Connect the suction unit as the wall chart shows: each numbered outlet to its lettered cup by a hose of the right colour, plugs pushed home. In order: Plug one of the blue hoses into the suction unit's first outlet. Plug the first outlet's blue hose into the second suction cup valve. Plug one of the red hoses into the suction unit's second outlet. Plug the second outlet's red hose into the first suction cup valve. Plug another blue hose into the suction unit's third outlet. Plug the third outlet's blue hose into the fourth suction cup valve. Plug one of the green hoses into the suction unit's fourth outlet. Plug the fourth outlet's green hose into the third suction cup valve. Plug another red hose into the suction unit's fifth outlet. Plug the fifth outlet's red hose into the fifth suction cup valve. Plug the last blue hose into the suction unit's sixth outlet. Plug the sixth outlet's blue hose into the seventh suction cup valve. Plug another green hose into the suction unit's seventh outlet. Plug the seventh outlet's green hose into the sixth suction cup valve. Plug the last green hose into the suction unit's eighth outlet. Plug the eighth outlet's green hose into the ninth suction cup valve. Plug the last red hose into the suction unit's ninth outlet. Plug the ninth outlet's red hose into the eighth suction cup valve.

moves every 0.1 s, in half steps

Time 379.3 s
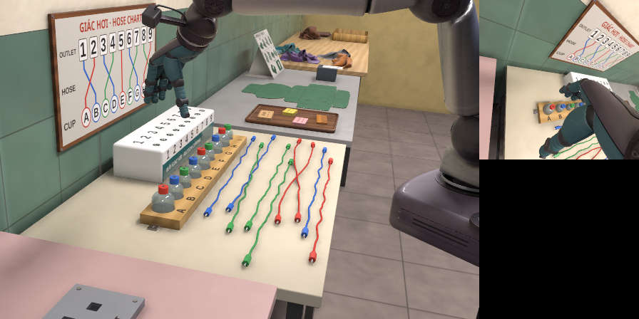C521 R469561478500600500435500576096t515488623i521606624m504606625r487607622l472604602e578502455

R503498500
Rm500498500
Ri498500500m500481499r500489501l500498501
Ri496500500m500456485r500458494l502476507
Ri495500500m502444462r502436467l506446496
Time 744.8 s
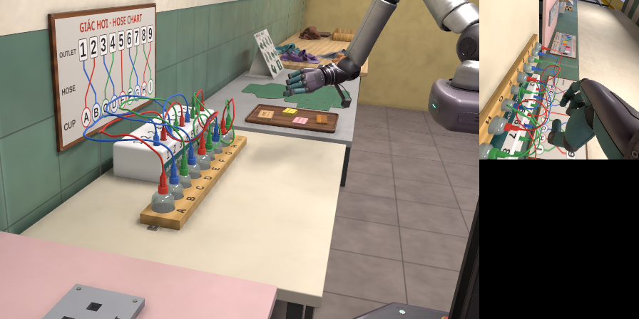C521 R540588629411543518472481406014t517526606i517568608m506543574r490540566l478539560e619486630

hold
hold
hold
hold
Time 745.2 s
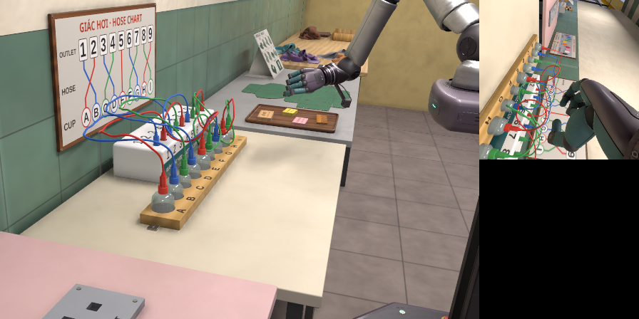C521 R540588629411543518472481406014t517526606i517568608m506543574r490540566l478539560e619486630

hold
hold
hold
hold
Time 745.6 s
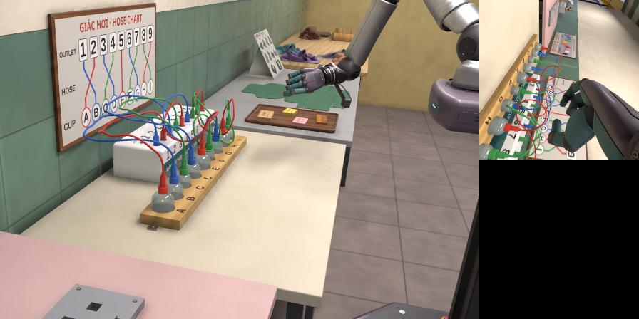C521 R540588629411543518472481406014t517526606i517568608m506543574r490540566l478539560e619486630

done
